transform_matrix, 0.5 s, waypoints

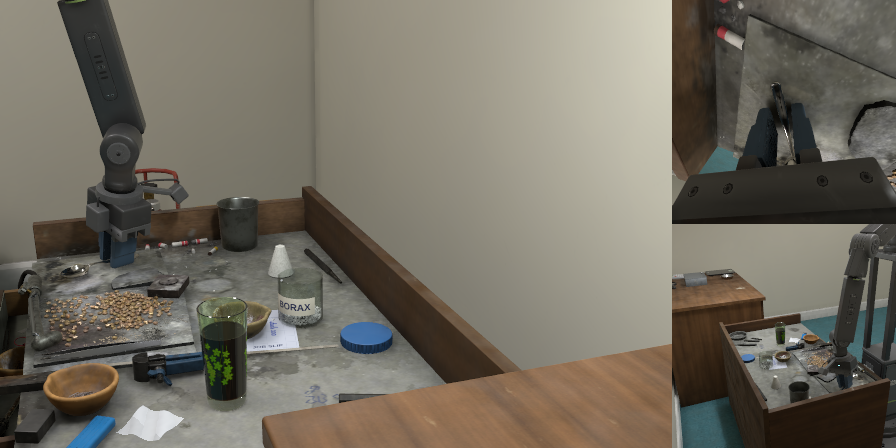R 337 174 471, -11 18 -98, 49 -84 -21, 19. Camera 312 -1017 892, 30 90 -31, 95 -31 0
matrix: 0.864 0.491 -0.111 0.337 0.504 -0.845 0.180 0.174 -0.006 -0.212 -0.977 0.471; gripper: 0.019

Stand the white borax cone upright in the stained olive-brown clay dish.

matrix: 0.877 0.479 -0.037 0.370 0.477 -0.861 0.176 0.155 0.052 -0.172 -0.984 0.516; gripper: 0.046
